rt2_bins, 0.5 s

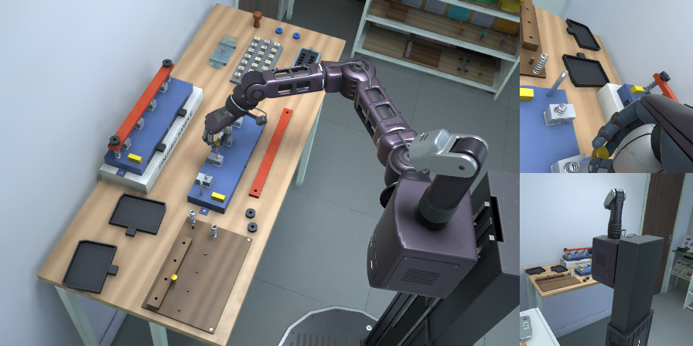R 525 -331 110, 2 1 -100, 86 50 2, 8, tips 12 28 104, 20 49 105, 5 49 105, -9 36 47, -18 35 43. Base. Camera 381 614 1284, 1 -59 -80, -99 -13 8

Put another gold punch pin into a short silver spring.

0 125 130 121 126 129 126 255 128 128 128 128 128 128 128 128 128 128 128 128 128 128 128 128 128 128
